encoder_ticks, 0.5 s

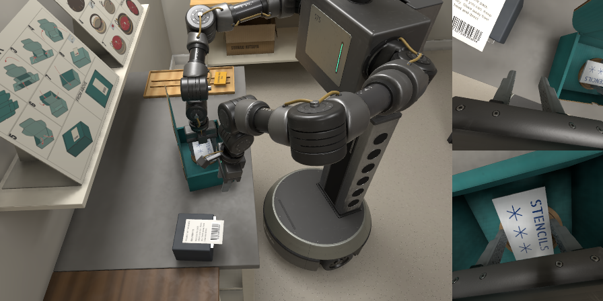R joints 88 5 -116 79 -64 3 80, 540 -74 22, 0 0 -100, -100 9 0, 73. L joints 105 27 -119 109 -58 -4 -15, 538 183 142, 20 -9 -98, -9 -99 8, 40. Torso joints 753. Base. Camera 677 764 943, -17 -65 -74, -95 32 -6
3045,2105,727,2946,1324,2077,2958,73,3247,2361,693,3293,1392,1997,1881,40,753,0,0,2048

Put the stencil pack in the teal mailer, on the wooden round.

3045,2106,726,2944,1324,2078,2956,85,3247,2361,693,3293,1392,1997,1881,40,753,0,0,2048
